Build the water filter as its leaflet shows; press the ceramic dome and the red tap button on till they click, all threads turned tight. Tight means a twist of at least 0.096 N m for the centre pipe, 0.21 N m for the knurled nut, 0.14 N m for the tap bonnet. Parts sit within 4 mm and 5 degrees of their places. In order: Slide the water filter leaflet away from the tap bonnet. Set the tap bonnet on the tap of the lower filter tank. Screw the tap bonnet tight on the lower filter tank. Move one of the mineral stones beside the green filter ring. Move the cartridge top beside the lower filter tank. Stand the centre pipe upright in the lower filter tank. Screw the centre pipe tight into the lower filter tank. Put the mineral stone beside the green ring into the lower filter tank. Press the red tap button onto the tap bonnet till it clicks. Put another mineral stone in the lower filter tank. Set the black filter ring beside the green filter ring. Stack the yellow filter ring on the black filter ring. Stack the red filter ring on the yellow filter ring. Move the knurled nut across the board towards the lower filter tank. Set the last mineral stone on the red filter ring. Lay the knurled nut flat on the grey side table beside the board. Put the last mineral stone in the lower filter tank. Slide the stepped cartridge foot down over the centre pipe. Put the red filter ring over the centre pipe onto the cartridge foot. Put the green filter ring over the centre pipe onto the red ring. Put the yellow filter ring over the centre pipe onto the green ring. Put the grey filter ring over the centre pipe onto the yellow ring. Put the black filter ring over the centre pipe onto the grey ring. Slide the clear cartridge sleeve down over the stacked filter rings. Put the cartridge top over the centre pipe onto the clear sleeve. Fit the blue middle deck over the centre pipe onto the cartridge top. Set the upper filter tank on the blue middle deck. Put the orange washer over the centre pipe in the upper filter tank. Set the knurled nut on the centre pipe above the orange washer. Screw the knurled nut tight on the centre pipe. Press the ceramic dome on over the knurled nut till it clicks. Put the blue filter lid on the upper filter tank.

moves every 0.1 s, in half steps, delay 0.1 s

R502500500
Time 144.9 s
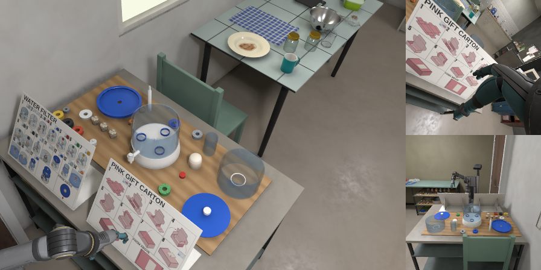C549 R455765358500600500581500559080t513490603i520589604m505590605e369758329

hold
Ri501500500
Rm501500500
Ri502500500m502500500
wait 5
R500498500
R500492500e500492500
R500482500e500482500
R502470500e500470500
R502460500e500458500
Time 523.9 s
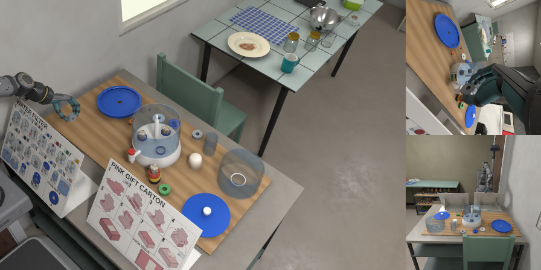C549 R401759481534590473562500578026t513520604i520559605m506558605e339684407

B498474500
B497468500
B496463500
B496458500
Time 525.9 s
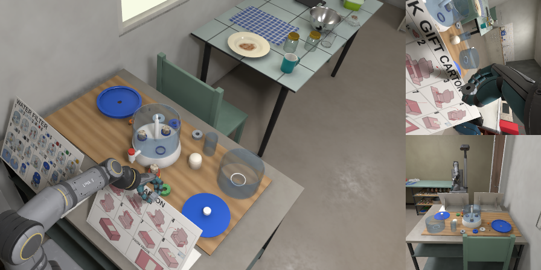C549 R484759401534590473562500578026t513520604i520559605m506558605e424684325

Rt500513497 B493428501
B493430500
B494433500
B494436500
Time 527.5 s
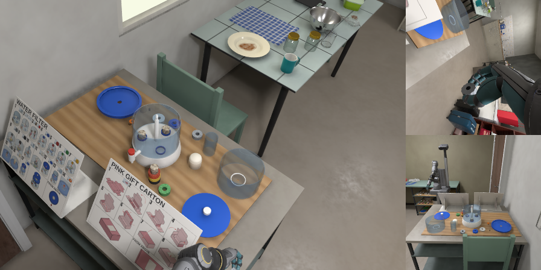C549 R545759342534590473562500578026t512520604i520559605m506559605e482684269

B500495509
B500491516
B500487523
B501484530
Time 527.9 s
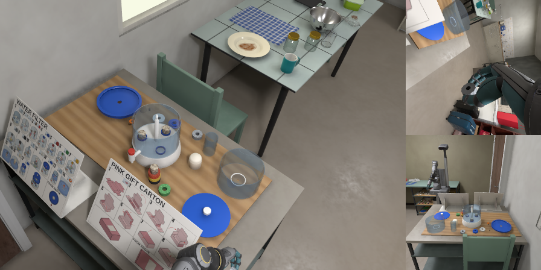C549 R544759343535590473560500580026t512520604i520559605m506559605e483684268

B501480537
B501476543
B501473549
B501470555
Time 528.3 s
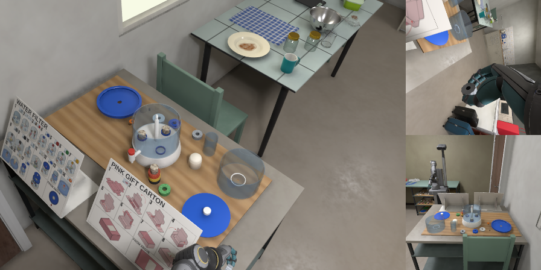C549 R541759345537590477552500585026t512520604i520559605m506559605e488684264

B502467561
B502464566
B503462571
B503459575
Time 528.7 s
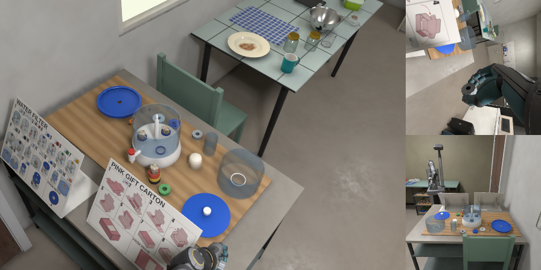C549 R536759347541590484537500593026t512520604i520559605m506559605e498684259

R502500502 B503457578
Rt502513497 B503455582
B503454585
B504453587
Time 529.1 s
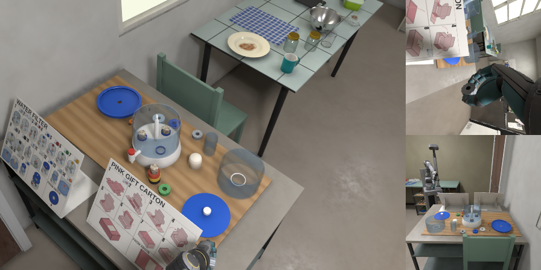C549 R530759349543590492518500598026t512520604i520559605m506559605e511684255

B504452588
B504452589
B504451590
B504451590
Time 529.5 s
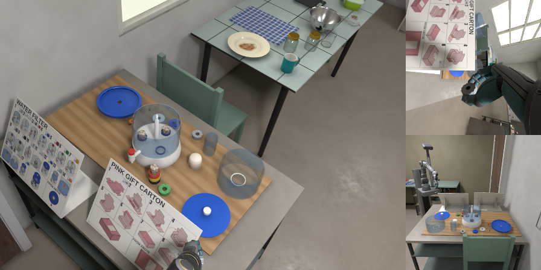C549 R520759349544590504490500600026t513520604i520559605m506558605e526684253

B504452589
B504453588
B504453586
B503454583
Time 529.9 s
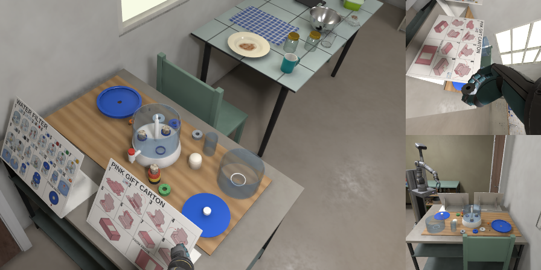C549 R511759347541590515465500594026t513520604i520559605m506558605e542684256

B503456580
B503459577
B503461573
B503463569
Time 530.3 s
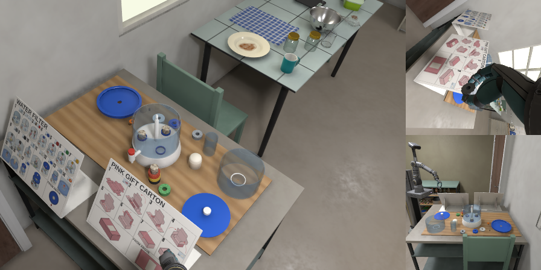C549 R504759344537590524445500583026t513520604i520559605m506558605e555684262

B502465564
B502468559
B501471553
B501475546
